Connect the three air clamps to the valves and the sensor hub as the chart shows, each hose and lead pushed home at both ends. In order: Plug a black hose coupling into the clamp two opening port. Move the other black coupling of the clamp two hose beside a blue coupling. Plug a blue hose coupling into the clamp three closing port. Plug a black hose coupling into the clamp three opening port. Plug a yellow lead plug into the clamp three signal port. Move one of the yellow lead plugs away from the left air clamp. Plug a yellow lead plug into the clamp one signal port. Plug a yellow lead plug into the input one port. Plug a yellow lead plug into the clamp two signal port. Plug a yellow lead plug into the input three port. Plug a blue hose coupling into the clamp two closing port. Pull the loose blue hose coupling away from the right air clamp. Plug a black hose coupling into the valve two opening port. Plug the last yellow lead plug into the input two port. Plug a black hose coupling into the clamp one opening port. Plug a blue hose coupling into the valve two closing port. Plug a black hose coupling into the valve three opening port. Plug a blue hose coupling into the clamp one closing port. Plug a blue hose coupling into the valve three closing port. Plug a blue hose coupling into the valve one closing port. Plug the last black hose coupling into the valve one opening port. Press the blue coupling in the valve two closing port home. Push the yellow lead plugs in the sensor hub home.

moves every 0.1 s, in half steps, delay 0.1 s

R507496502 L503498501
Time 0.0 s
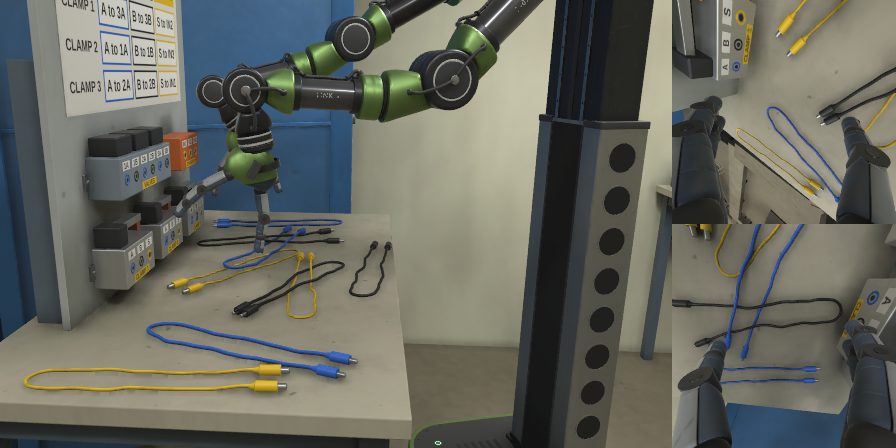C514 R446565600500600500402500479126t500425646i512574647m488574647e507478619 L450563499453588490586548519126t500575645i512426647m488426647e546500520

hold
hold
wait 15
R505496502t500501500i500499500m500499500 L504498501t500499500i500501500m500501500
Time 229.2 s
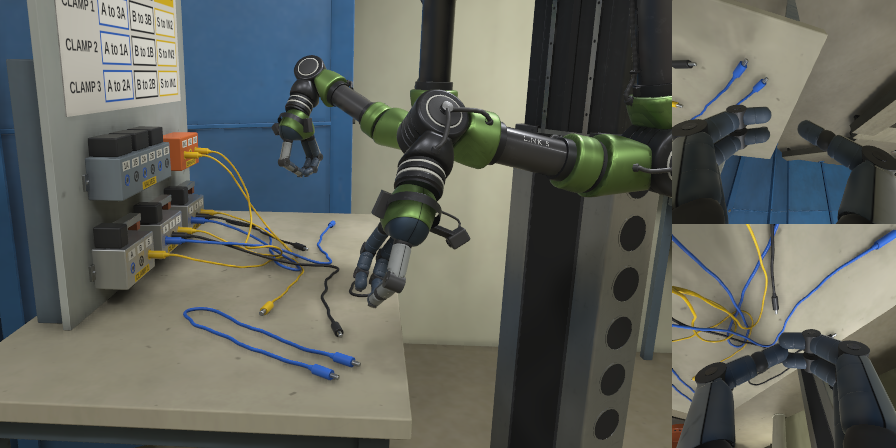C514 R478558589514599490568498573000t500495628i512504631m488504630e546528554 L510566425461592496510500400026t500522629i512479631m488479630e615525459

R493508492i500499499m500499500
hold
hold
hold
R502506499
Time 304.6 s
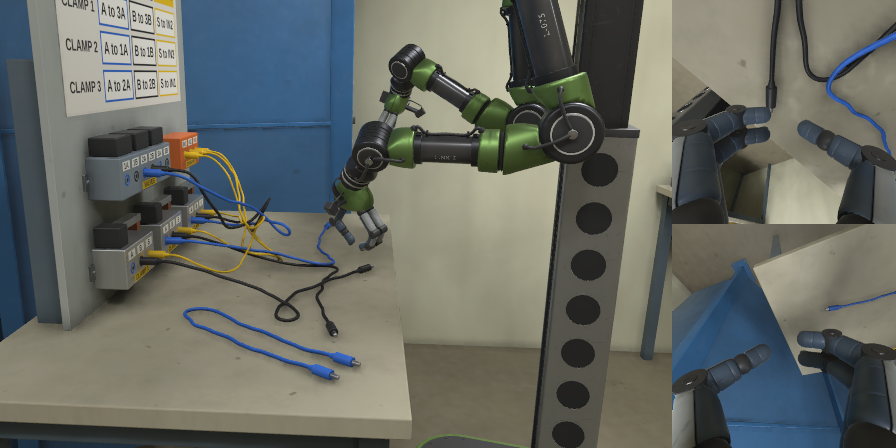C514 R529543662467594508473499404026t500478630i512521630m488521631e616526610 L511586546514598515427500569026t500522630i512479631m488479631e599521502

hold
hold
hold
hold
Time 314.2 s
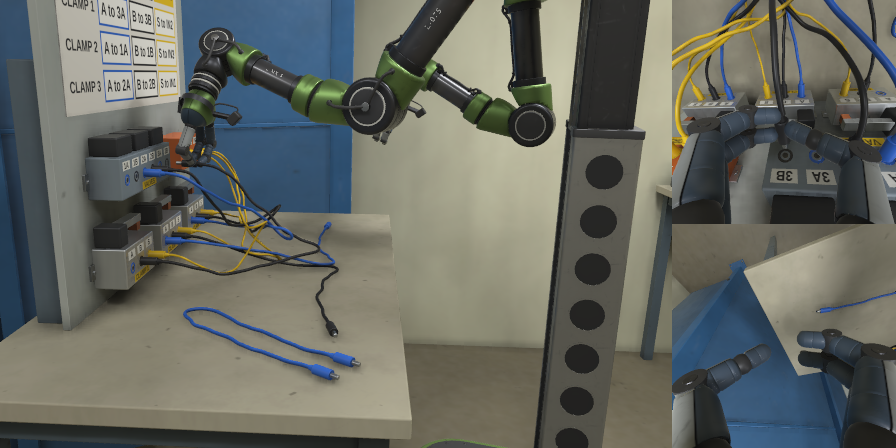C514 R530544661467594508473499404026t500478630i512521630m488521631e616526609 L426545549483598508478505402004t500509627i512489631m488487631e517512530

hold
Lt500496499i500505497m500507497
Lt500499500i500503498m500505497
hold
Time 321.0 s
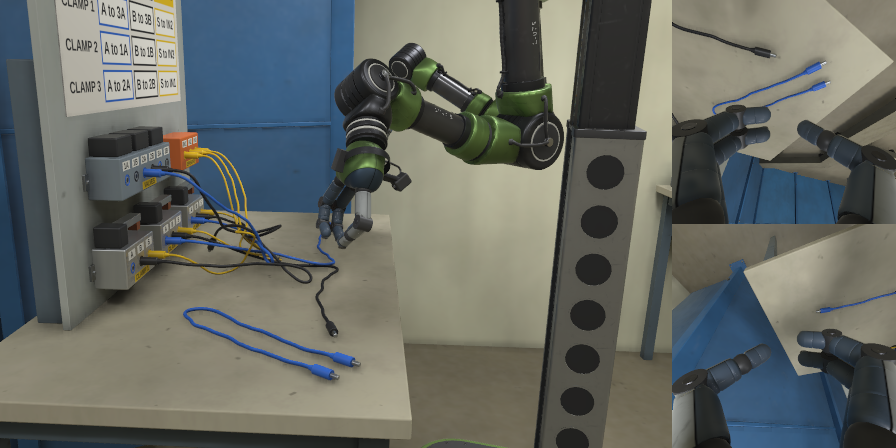C514 R530544661467594508473499404026t500478630i512521630m488521631e616526609 L496557464470595495527503404026t500522629i512479631m488479631e583526517

L399466620505570496500
L402466623503570497500
L403466625503572497500
L405466626501572496500
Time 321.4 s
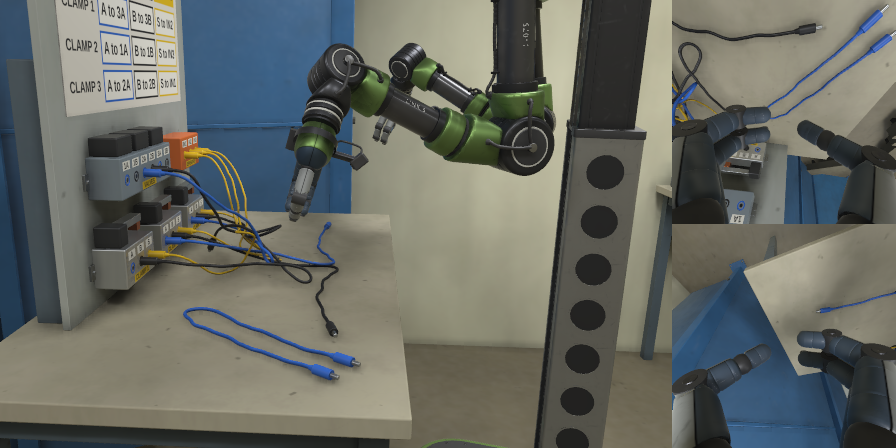C514 R530544661467594508473499404026t500478630i512521630m488521631e616526609 L479552484473596507489504401026t500522629i512479631m488479631e574528512

L406466628501574496500
L409464629499574496500
L411464630499576498500
L414462633498578501500
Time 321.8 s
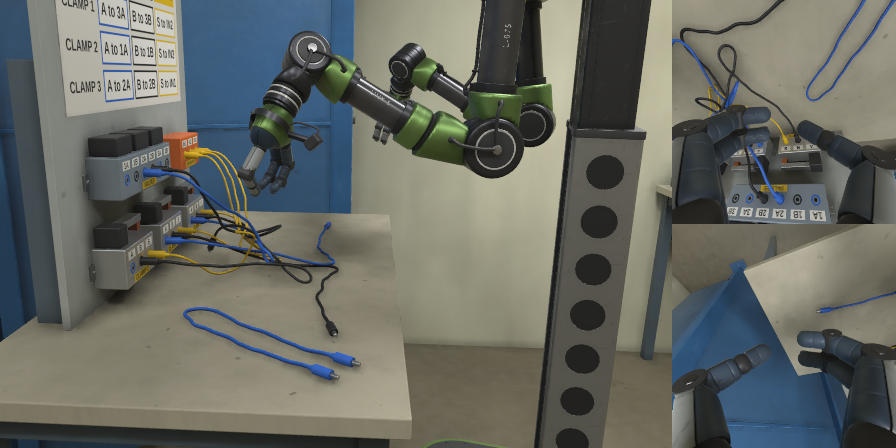C514 R530544661467594508473499404026t500478630i512521630m488521631e616526609 L464546505481597516450505413026t500522629i512479631m488479631e559528511

L419462634498580501500
L424460636496580501500
L430462636494580502500
L441468630495576504500
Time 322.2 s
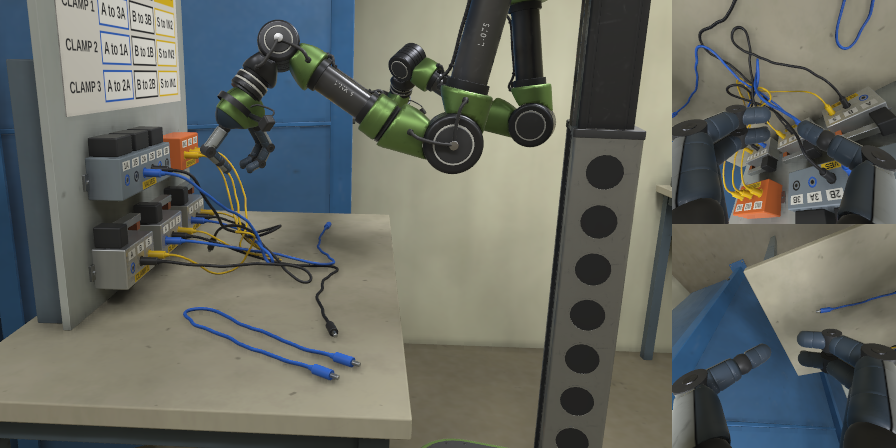C514 R530544661467594508473499404026t500478630i512521630m488521631e616526609 L451541527490598520418504443026t500522629i512479631m488479631e545525514

L453478617495568504500
L467492597498552505500
L479508576499538504500
L489526553
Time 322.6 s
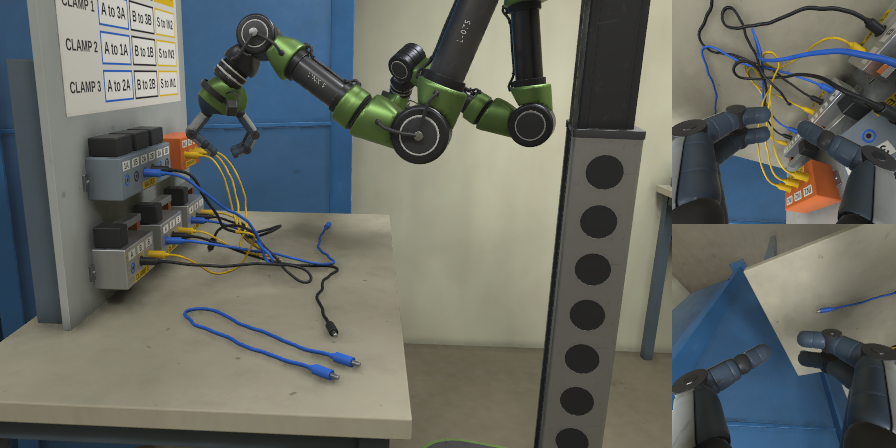C514 R530544661467594508473499404026t500478630i512521630m488521631e616526609 L443538545496598519403501476026t500522629i512479631m488479631e536523519

L495538538501510502500
L497542527
L497538520
L498530513
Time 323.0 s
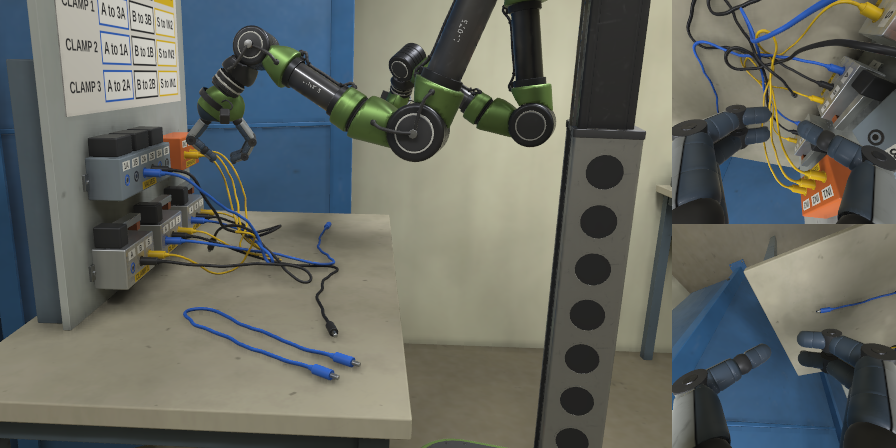C514 R530544661467594508473499404026t500478630i512521630m488521631e616526609 L442544552497598519402500483026t500522629i512479631m488479631e537523520

L499522509
L502512506
hold
hold
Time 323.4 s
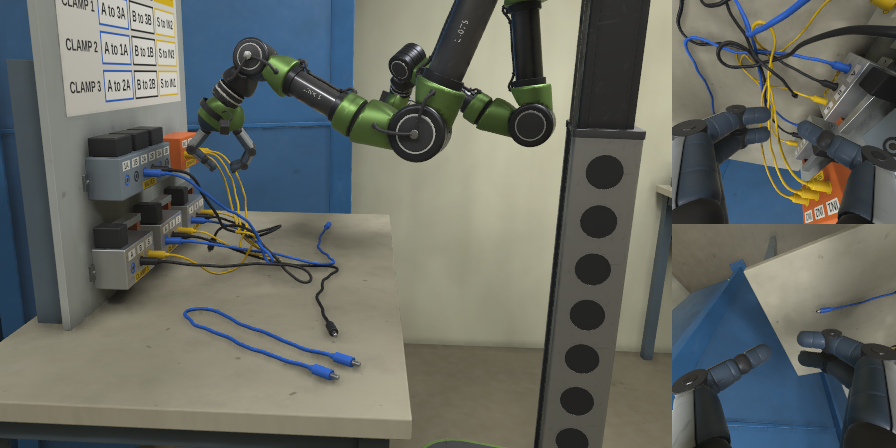C514 R530544661467594508473499404026t500478630i512521630m488521631e616526609 L441547554497598520402500482026t500522629i512479631m488479631e538523520

hold
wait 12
L502498499500496500500
L502500499500492500500
L501504502497482499500
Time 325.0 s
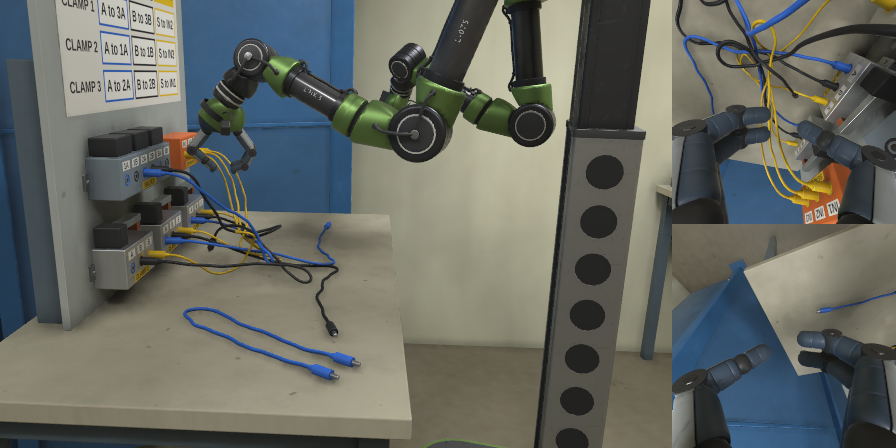C514 R530544661467594508473499404026t500478630i512521630m488521631e616526609 L442548554496598520402500481026t500522629i512479631m488479631e538523520

L501506504497474497500
L499508504495464498500
L498510505495456498500
L498512507495452498500
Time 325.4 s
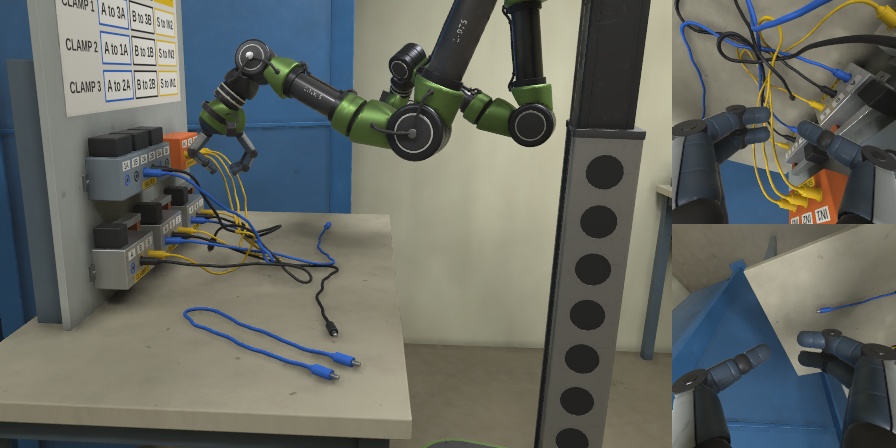C514 R530544661467594508473499404026t500478630i512521630m488521631e616526609 L441549554495598517407501464026t500522629i512479631m488479631e537522522

L498512507495452498500
L498512507495452498500
L498512507495452498500
L498512507494452496500
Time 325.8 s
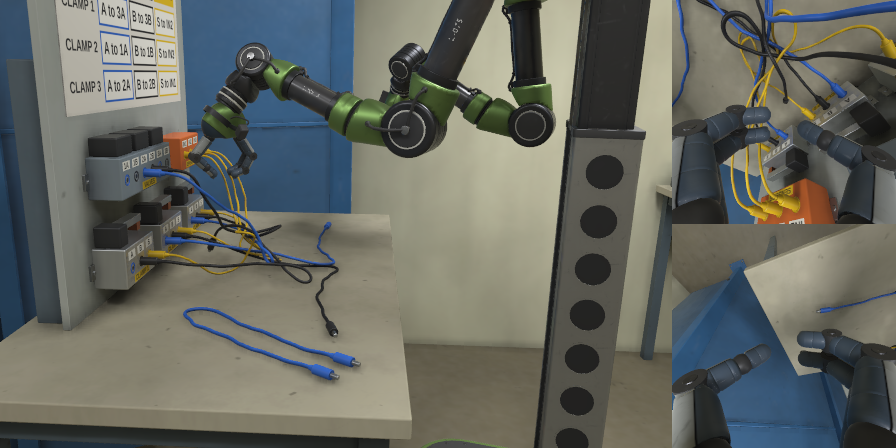C514 R530544661467594508473499404026t500478630i512521630m488521631e616526609 L441551556492599512420501440026t500522629i512479631m488479631e534521525

L498512507494454496500
L499518504494460496500
L499522504495466498500
L501530502497476499500
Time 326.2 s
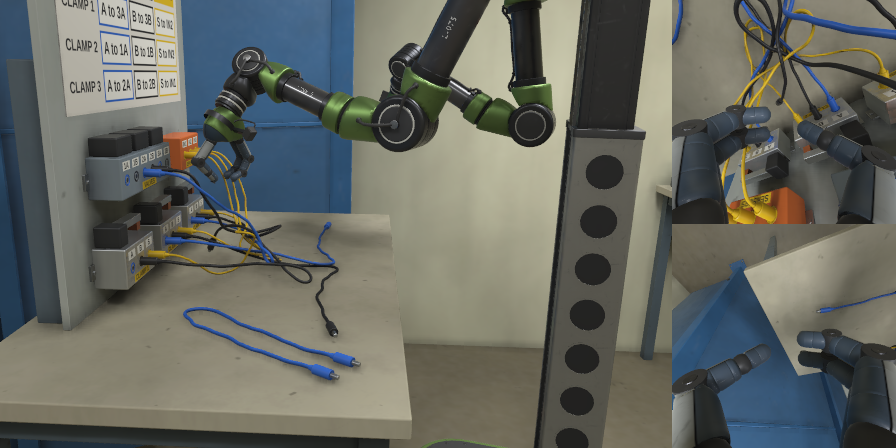C514 R530544661467594508473499404026t500478630i512521630m488521631e616526609 L440554557492599507437501423026t500522629i512479631m488479631e531519528

L501532502497484499500
L502534499
L502534499500496500500
L502528499
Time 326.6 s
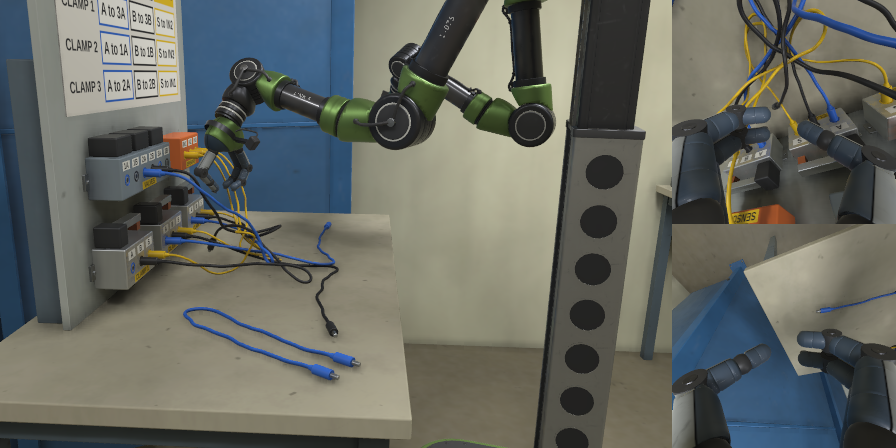C514 R530544661467594508473499404026t500478630i512521630m488521631e616526609 L440560557492600506442500418026t500522629i512479631m488479631e530519529

L502520499
hold
hold
hold
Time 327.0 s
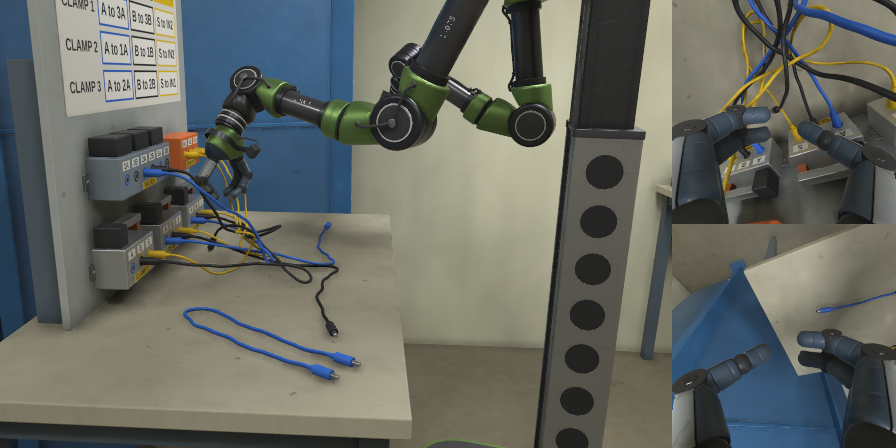C514 R530544661467594508473499404026t500478630i512521630m488521631e616526609 L440563557492599506443500418026t500522629i512479631m488479631e531519529

hold
L502506499497502499500t500499499i500501499m500501499
L501514497496506495500t500497499i500503499m500503499
L501524497493510492500t500499500i500501500m500501500
L501532497492514490500t500497499i500503499m500502499
L501538497490514489500t500501501i500500501m500500501
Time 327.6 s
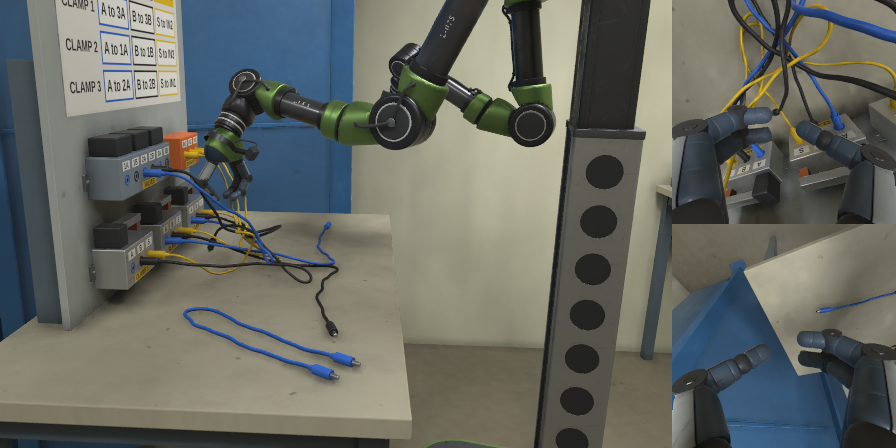C514 R530544661467594508473499404026t500478630i512521630m488521631e616526609 L440565557495600504440500420023t500520629i512480630m488481630e530518529

L502540499491514488500t500498499i500502499m500502499
L502536499492512490500t500496498i500503499m500504499
L502534499t500500501i500501500m500501500
L502532499497506497500m500499501
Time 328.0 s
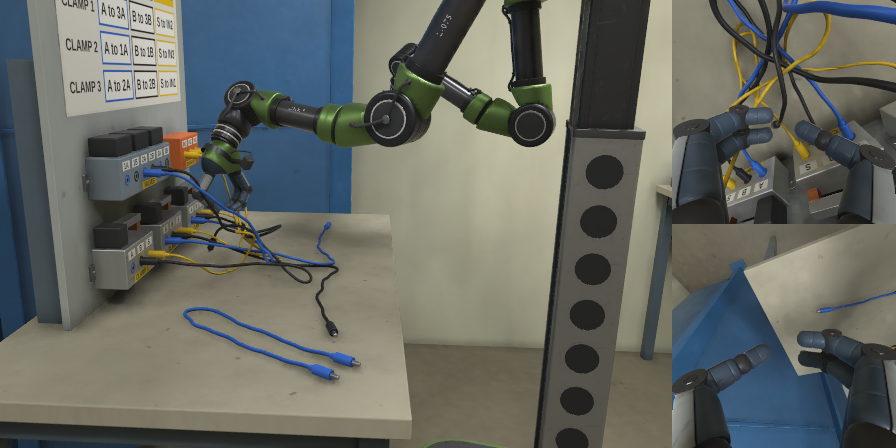C514 R530544661467594508473499404026t500478630i512521630m488521631e616526609 L440572557501600499434500425018t500518628i512483630m488483629e528517531

L501530497i500499501
L502528499
L502528499
L502524499i500499500
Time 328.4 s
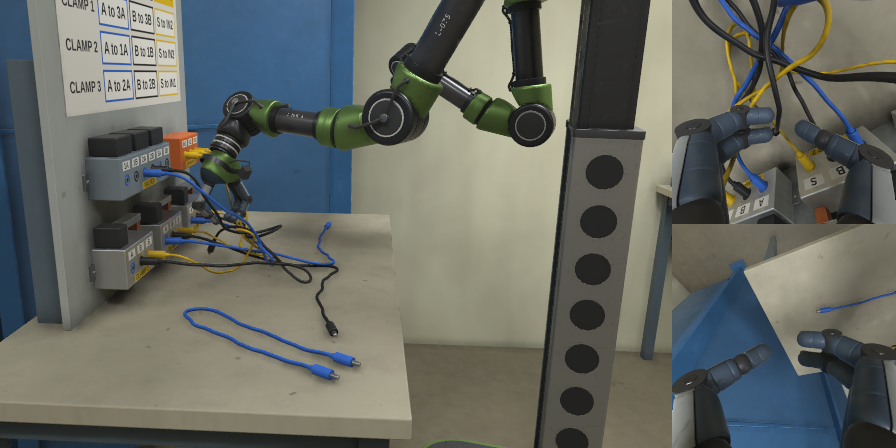C514 R530544661467594508473499404026t500478630i512521630m488521631e616526609 L440577556502600498433500426021t500520630i512482630m488482631e527517531

L502518499
L502510499
hold
hold
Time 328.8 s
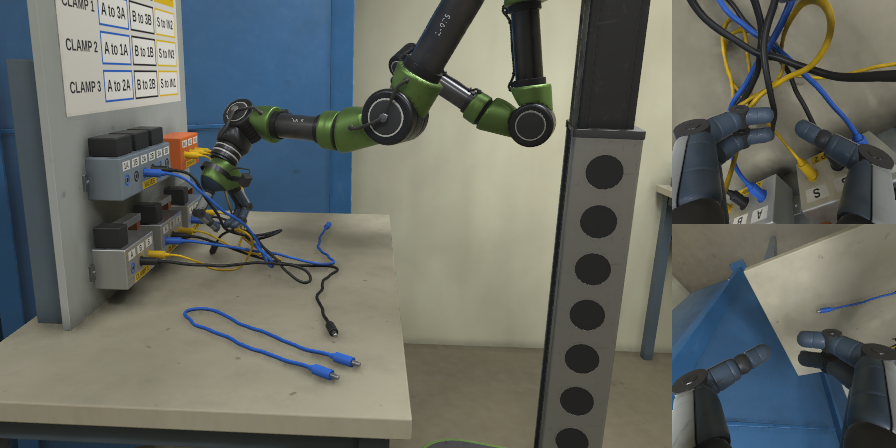C514 R530544661467594508473499404026t500478630i512521630m488521631e616526609 L440580557502600498433500426021t500520630i512481630m488482631e527517531

Lt500496500i500504500m500504500
Lt500495500i500505500m500505500
Lt500495500m500505500
Lt500495500i500505500m500505500
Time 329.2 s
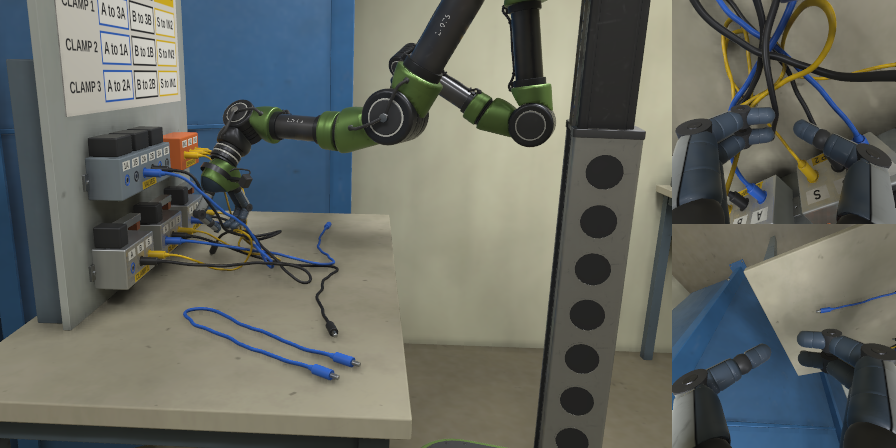C514 R530544661467594508473499404026t500478630i512521630m488521631e616526609 L440580557502600498433500426014t500516630i512485631m488485631e527517531

Lt500495500i500505500m500505500
Lt500495500i500505500m500505500
Lt500495500i500505500m500505500
L501500497t500495500i500505500m500505500
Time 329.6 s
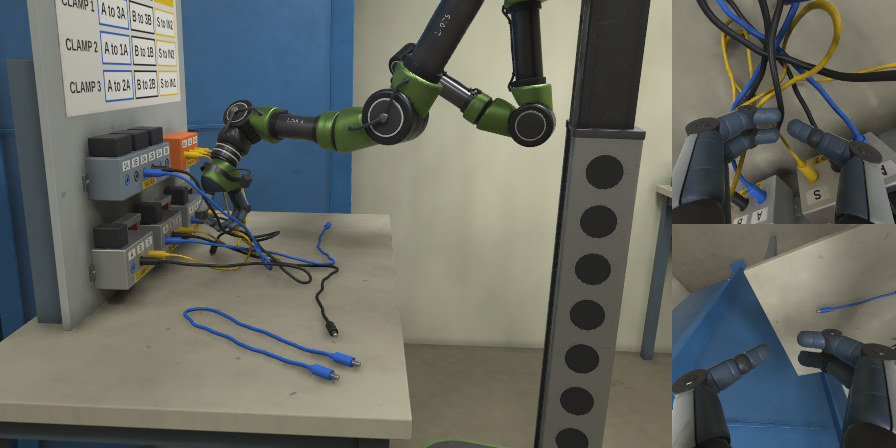C514 R530544661467594508473499404026t500478630i512521630m488521631e616526609 L440580557502600498433500426004t500510630i512490631m488490631e527517531

Lt500495500i500505500m500505500
Lt500495500i500505500m500505500
Lt500495500i500506500m500505500
Lt500496500i500506500m500505500
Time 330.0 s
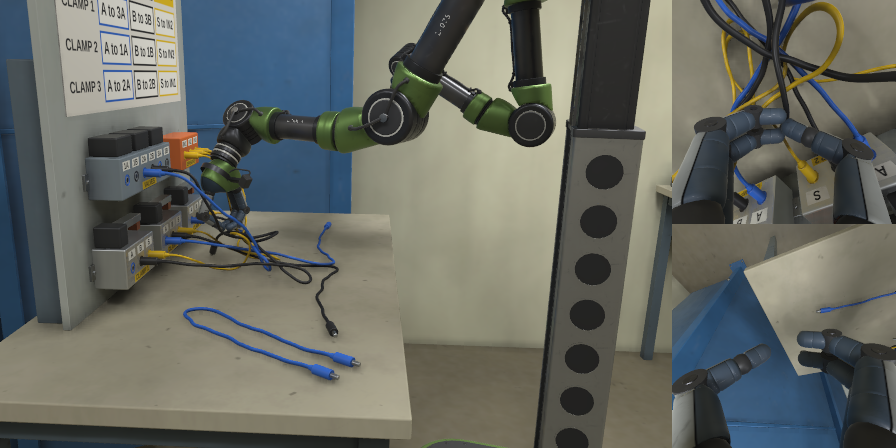C514 R530544661467594508473499404026t500478630i512521630m488521631e616526609 L440580556502600498433500426000t500505630i512494632m488495631e527517531

Lt500497498i500503498m500502499
Lt500494496i500505496m500505497
Lt500491494i500507495m500507496
Lt500491494m500507496
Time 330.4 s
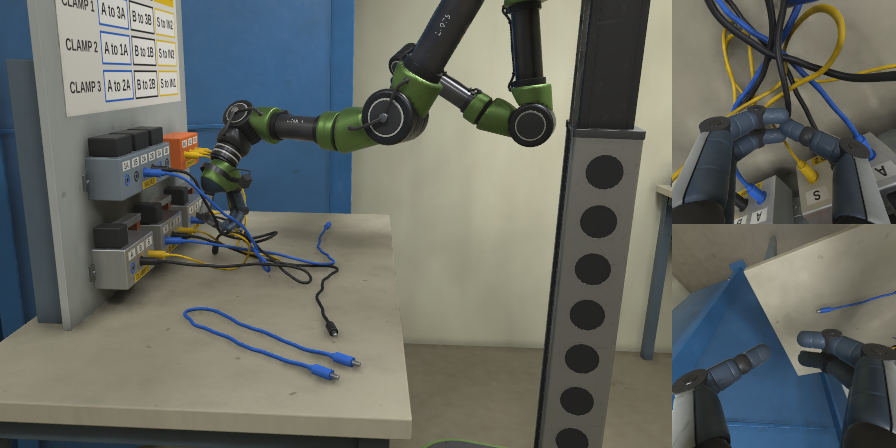C514 R530544661467594508473499404026t500478630i512521630m488521631e616526609 L440580556502600498433500426000t500504630i512496631m488496631e527517531

hold
Lt500494496i500505497m500505497
Lt500501498i500499498m500498498
Lt500513500i500489500m500488500
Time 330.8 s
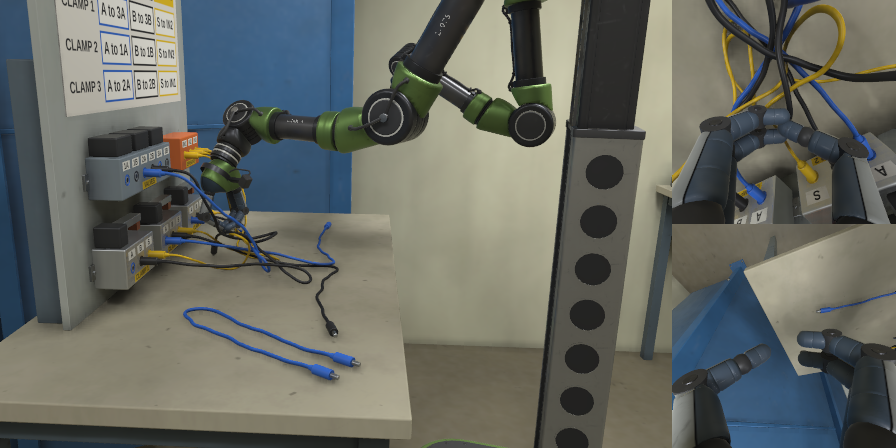C514 R530544661467594508473499404026t500478630i512521630m488521631e616526609 L440580556502600498433500426000t500503629i512496631m488497631e527517531

Lt500518500i500484500m500483500
Lt500517501i500485501m500483501
Lm500490500
Lt500504500i500496500m500496500
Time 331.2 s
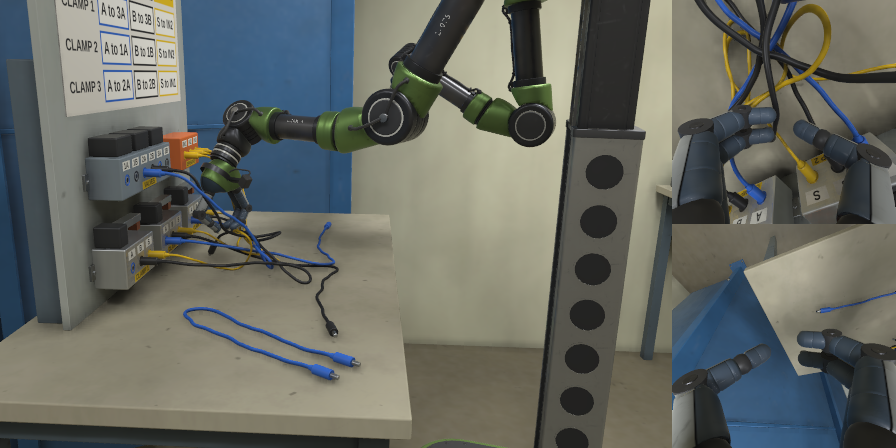C514 R530544661467594508473499404026t500478630i512521630m488521631e616526609 L440580556502600498433500426023t500521630i512481631m488480631e527517531

hold
hold
hold
hold
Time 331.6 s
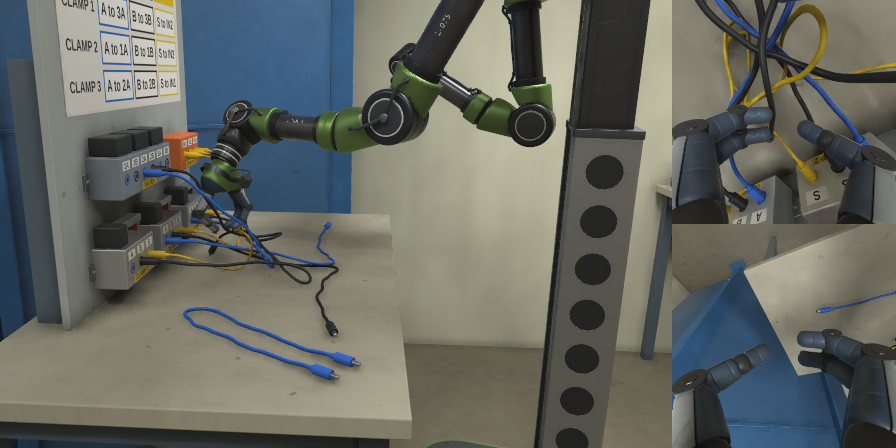C514 R530544661467594508473499404026t500478630i512521630m488521631e616526609 L440580556502600498433500426025t500522630i512480631m488479631e527517531

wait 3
L502500499
L502506499
L502514499
L502518499
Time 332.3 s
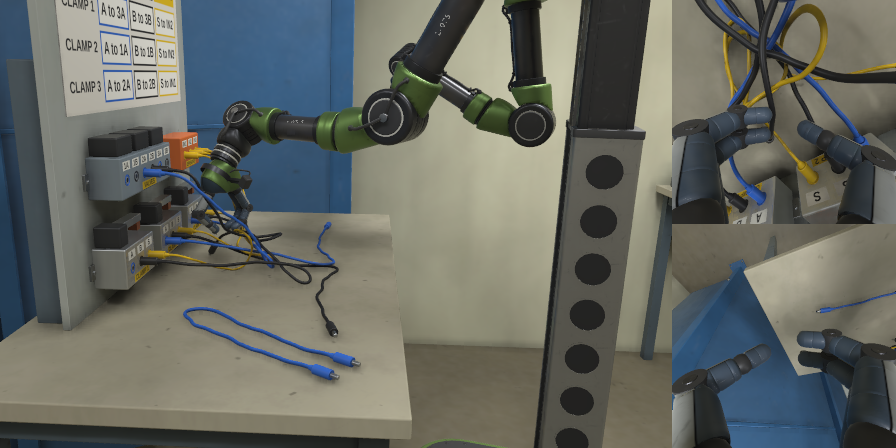C514 R530544661467594508473499404026t500478630i512521630m488521631e616526609 L440581556502600498433500426025t500522630i512480631m488479631e527517531

L502520499
L504520499
L504516499
L502510499i500499500
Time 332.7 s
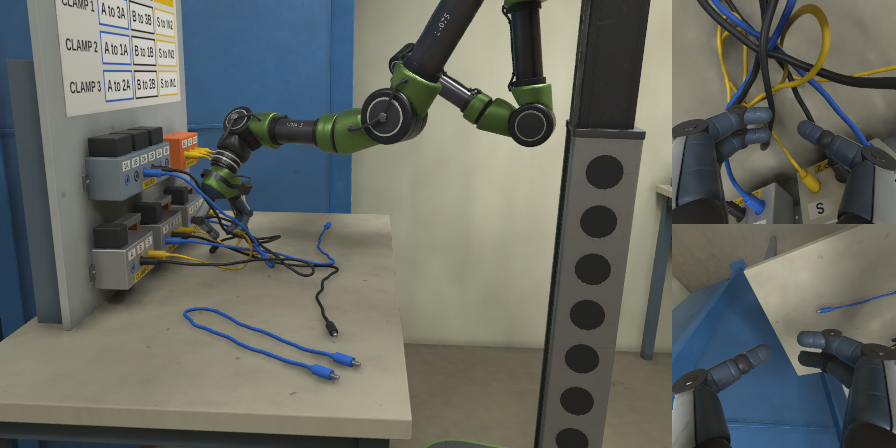C514 R530544661467594508473499404026t500478630i512521630m488521631e616526609 L440584557502600498433500426025t500522630i512480631m488479631e527517531

hold
L501502497
hold
Lt500495500i500505500m500505500
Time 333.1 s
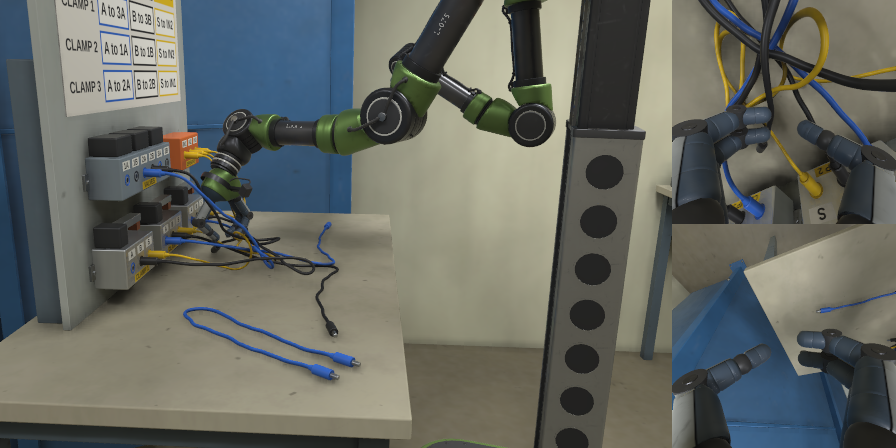C514 R530544661467594508473499404026t500478630i512521630m488521631e616526609 L440585556502600498433500426026t500522629i512479631m488479631e526517531

hold
Lt500495500i500505500m500505500
Lt500495500i500505500m500505500
Lt500495500i500505500m500505500
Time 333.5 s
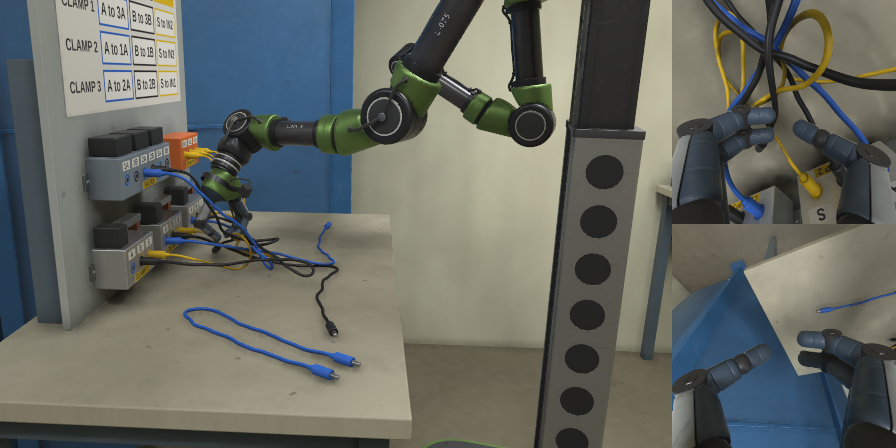C514 R530544661467594508473499404026t500478630i512521630m488521631e616526609 L440585556502600498433500426015t500516629i512484631m488485630e527517531

L502500499t500495500i500505500m500505500
Lt500495500i500505500m500505500
Lt500495500i500505500m500505500
Lt500495500i500505500m500505500
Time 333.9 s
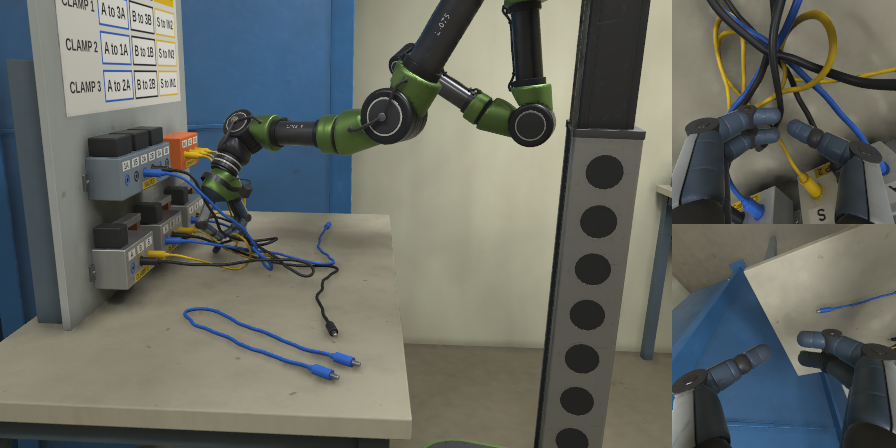C514 R530544661467594508473499404026t500478630i512521630m488521631e616526609 L440585556502600498433500426003t500510630i512489631m488491631e527517531

Lt500495500i500505500m500505500
Lt500495500i500505500m500505500
Lt500495500i500505500m500505500
Lt500495500i500506500m500505500
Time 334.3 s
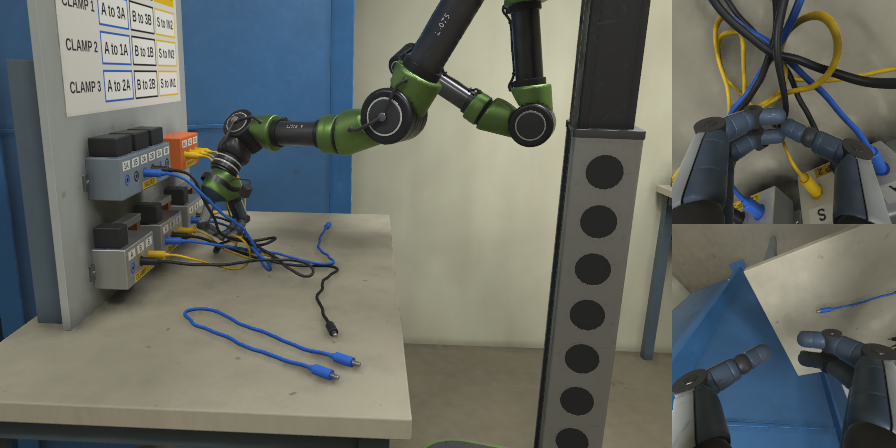C514 R530544661467594508473499404026t500478630i512521630m488521631e616526609 L440585557502600498433500426000t500505630i512494631m488495631e527517531

Li500506500
Lt500497498i500503498m500503498
Lt500494496i500505497m500505497
Lt500491494i500507495m500507496
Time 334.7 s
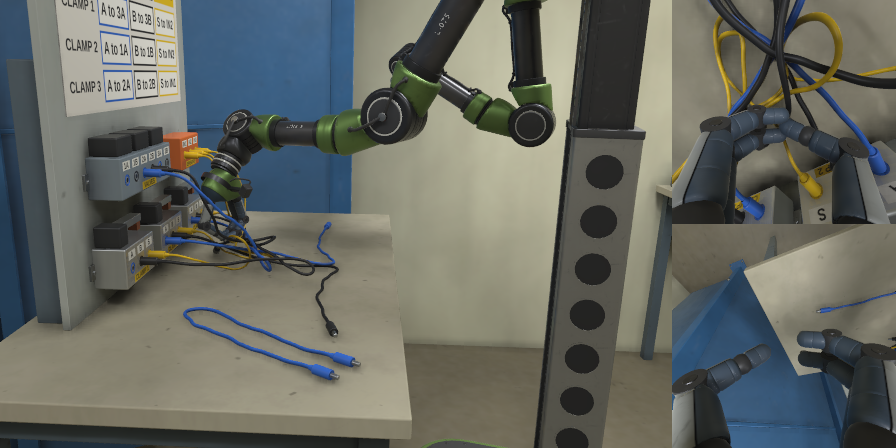C514 R530544661467594508473499404026t500478630i512521630m488521631e616526609 L440585557502600498433500426000t500504630i512496632m488496631e527517531

Lt500491494m500507496
hold
hold
hold
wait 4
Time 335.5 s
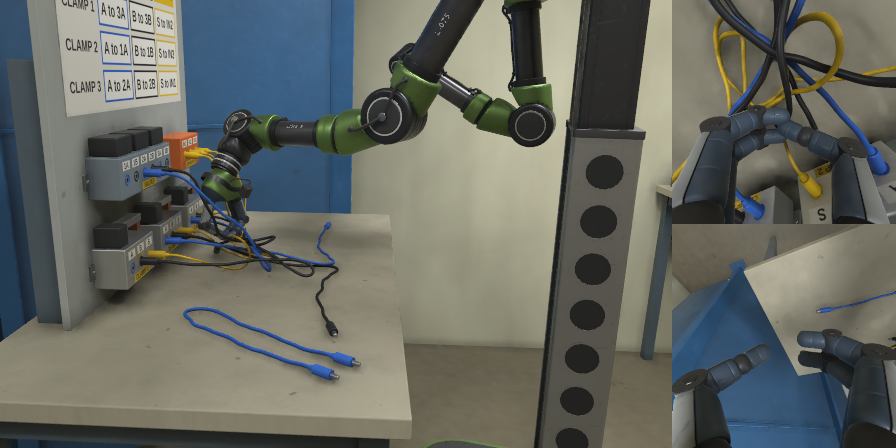C514 R530544661467594508473499404026t500478630i512521630m488521631e616526609 L440585557502600498433500426000t500502630i512497631m488497631e527517531

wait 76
Lt500493495i500506496
Lt500500497i500500498m500500498
Lt500511499i500491499m500490499
Lt500517500i500485500m500485500
Li500485500m500484500
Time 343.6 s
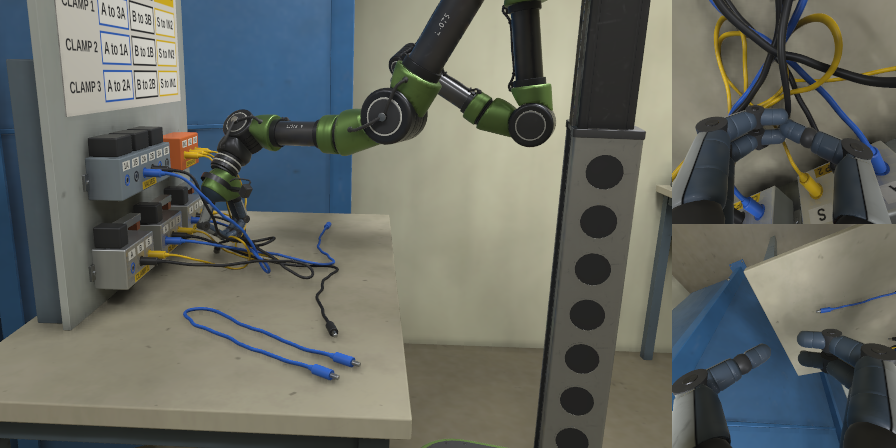C514 R530544661467594508473499404026t500478630i512521630m488521631e616526609 L440585556502600498433500426003t500511629i512490630m488490630e527517531

Li500487500m500487500
Li500491500m500491500
Lm500494500
Lt500501500m500498500
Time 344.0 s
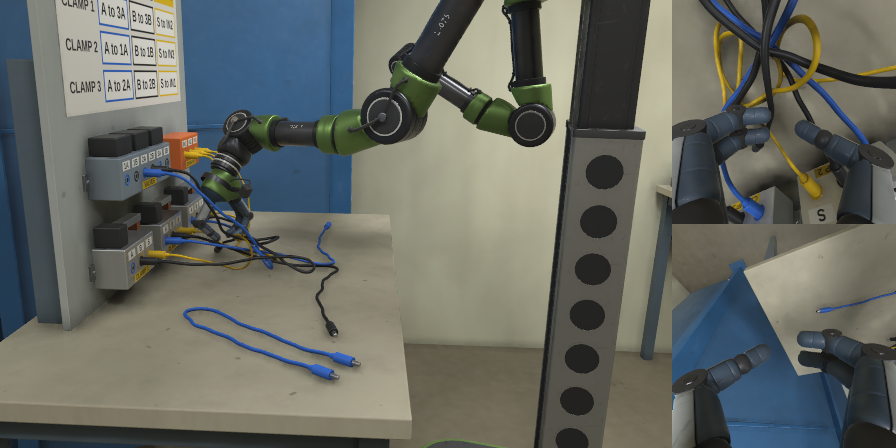C514 R530544661467594508473499404026t500478630i512521630m488521631e616526609 L440585556502600498433500426025t500520629i512478630m488478630e527517531

Li500499501m500503500
Li500500501
Li500501501
Li500502500
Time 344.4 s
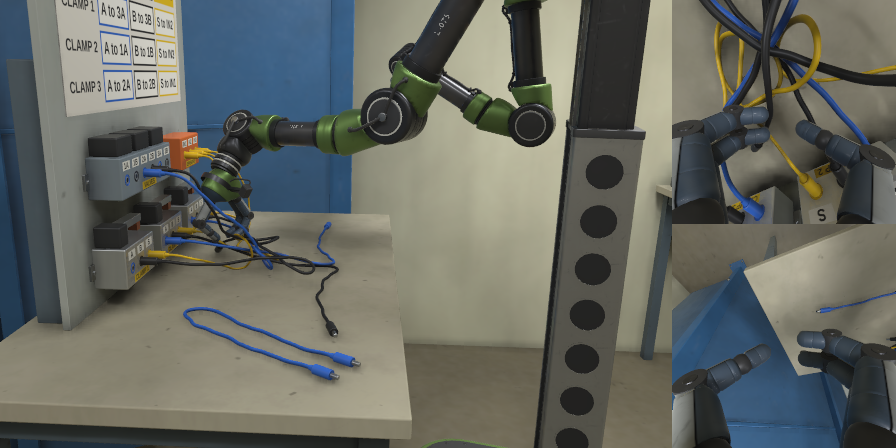C514 R530544661467594508473499404026t500478630i512521630m488521631e616526609 L440585556502600498433500426025t500520629i512477631m488480630e527517531

Li500502500
Li500503500
hold
hold
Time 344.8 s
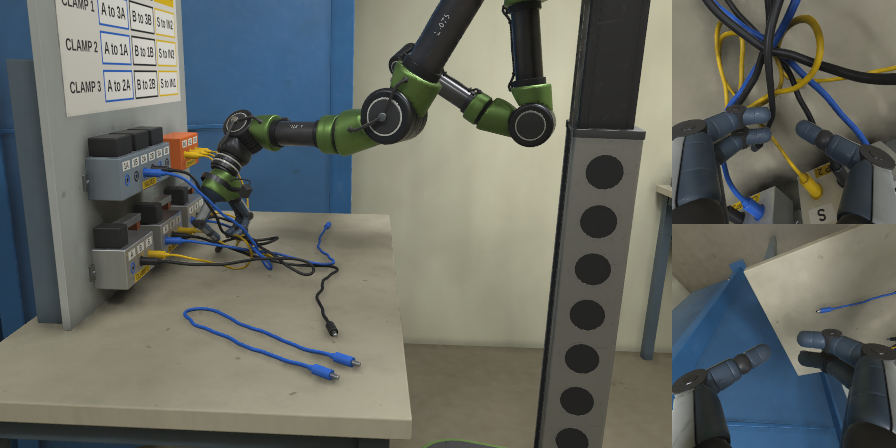C514 R530544661467594508473499404026t500478630i512521630m488521631e616526609 L440585556502600498433500426023t500520629i512480631m488481630e527517531

L506500500i500502500m500500501
L511500502
L517502505
L519506506
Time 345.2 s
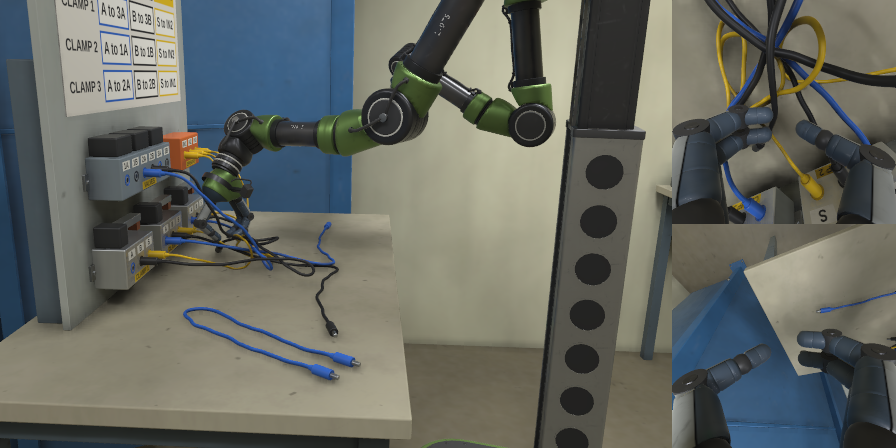C514 R530544661467594508473499404026t500478630i512521630m488521631e616526609 L441585557502600498433500426022t500520629i512481631m488481631e527517531

L517514505
L513520502
L508526499
L506530498
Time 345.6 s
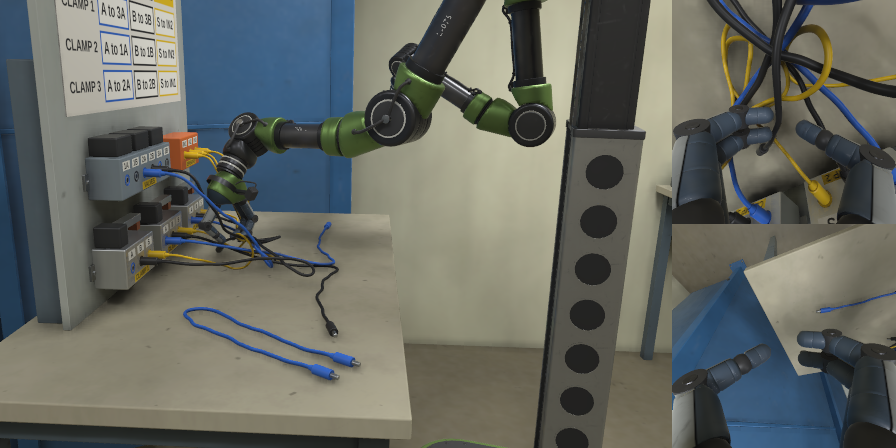C514 R530544661467594508473499404026t500478630i512521630m488521631e616526609 L443587558502600498433500426022t500520629i512481631m488481631e528517531

L503530497
L505526496
hold
hold
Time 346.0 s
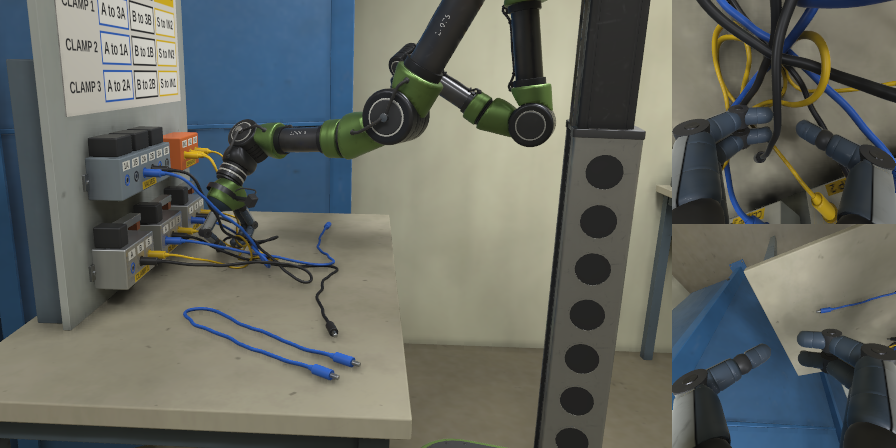C514 R530544661467594508473499404026t500478630i512521630m488521631e616526609 L442591558502600499433501426022t500520629i512481631m488481631e527517532

hold
hold
L503504497
L502500499
hold
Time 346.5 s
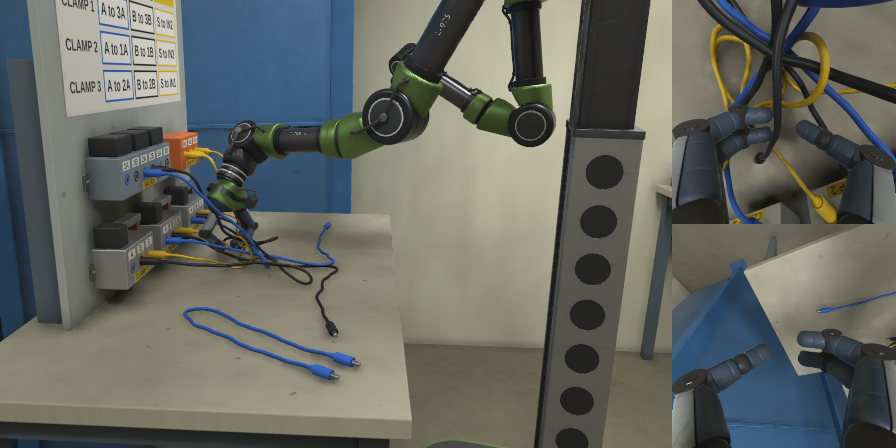C514 R530544661467594508473499404026t500478630i512521630m488521631e616526609 L442591558503600499433501426022t500520629i512481631m488481631e527517532

hold
hold
Lt500495500i500505500m500505500
L503502497
Lt500495500i500505500m500505500
